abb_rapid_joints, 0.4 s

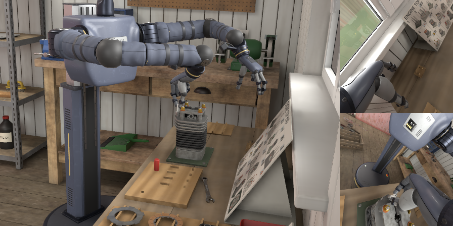R joints 92 13 -93 75 129 -96 -103, 456 -6 187, 0 1 -100, -97 25 0, 3, tips 16 34 124, 16 58 125, 6 45 63, -10 42 56, -22 42 51. L joints 105 70 -104 109 71 -60 43, 555 331 208, -1 0 -100, -100 4 1, 94, tips 15 8 124, 24 -101 125, 6 -101 125, -10 -41 66, -21 -39 60. Torso joints 637. Base. Camera 1395 -1182 608, -61 74 -29, 76 65 4
T_ROB_R: MoveAbsJ [92.0,13.3,-93.4,75.0,128.9,-96.3,-102.8], vmax, fine, tool0;
T_ROB_R: g_MoveTo 2.7;
T_ROB_R: Set_thumb [16.3,33.7,123.7];
T_ROB_R: Set_index [15.9,57.9,124.6];
T_ROB_R: Set_middle [6.2,44.9,62.6];
T_ROB_R: Set_ring [-10.2,41.9,56.0];
T_ROB_R: Set_little [-22.1,41.9,50.8];
T_ROB_L: MoveAbsJ [104.8,70.1,-104.1,109.4,70.6,-59.5,43.4], vmax, fine, tool0;
T_ROB_L: g_MoveTo 93.9;
T_ROB_L: Set_thumb [15.2,7.6,124.4];
T_ROB_L: Set_index [24.2,-101.1,125.2];
T_ROB_L: Set_middle [6.4,-101.5,125.3];
T_ROB_L: Set_ring [-10.2,-40.6,66.4];
T_ROB_L: Set_little [-21.3,-39.4,59.6];
Set_torso [636.9];
Set_base [0.0,0.0,0.0];

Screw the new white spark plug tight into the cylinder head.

T_ROB_R: MoveAbsJ [92.2,10.1,-94.2,72.1,127.6,-101.7,-110.7], vmax, fine, tool0;
T_ROB_R: g_MoveTo 2.3;
T_ROB_R: Set_thumb [16.0,34.3,123.7];
T_ROB_R: Set_index [16.0,57.6,123.6];
T_ROB_R: Set_middle [6.1,45.0,62.7];
T_ROB_R: Set_ring [-10.7,42.5,55.9];
T_ROB_R: Set_little [-21.4,41.2,51.4];
T_ROB_L: MoveAbsJ [104.5,70.1,-104.2,109.3,70.4,-59.2,43.4], vmax, fine, tool0;
T_ROB_L: Set_thumb [15.3,7.1,124.4];
T_ROB_L: Set_index [24.1,-100.8,125.2];
T_ROB_L: Set_middle [6.4,-100.8,125.3];
T_ROB_L: Set_little [-20.8,-39.1,59.3];
Set_torso [638.6];
